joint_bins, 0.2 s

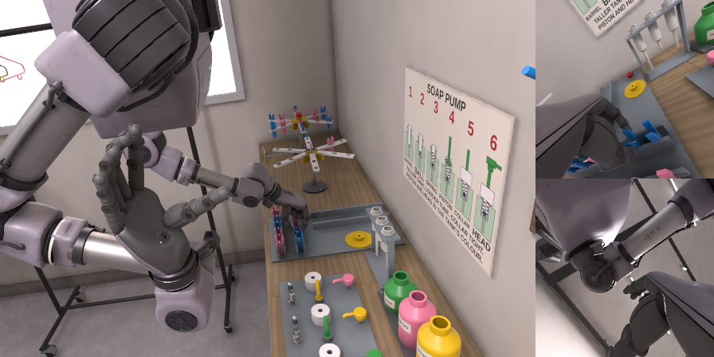R joints -60 -4 128 7 109 -10, 70 -301 586, 60 -28 75, -75 12 65, 96, tips 15 -12 123, 26 105 124, 5 106 125, -16 106 122, -40 102 103. L joints -37 5 97 -15 -25 28, 223 319 71, 0 0 -100, -98 -21 0, 9, tips 14 -29 124, 22 -62 126, 5 -44 68, -11 -40 60, -27 -37 55. Torso joints 698. Base. Camera 177 -692 747, -2 90 -44, 99 -5 -14

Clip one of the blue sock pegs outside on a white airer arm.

128 128 128 128 128 128 255 128 128 128 128 128 128 128 128 128 128 128 128 128 128 128 124 129 140 132 120 125 0 128 128 128 128 128 128 128 128 127 128 128 127 128 128 127 128 128 128 128
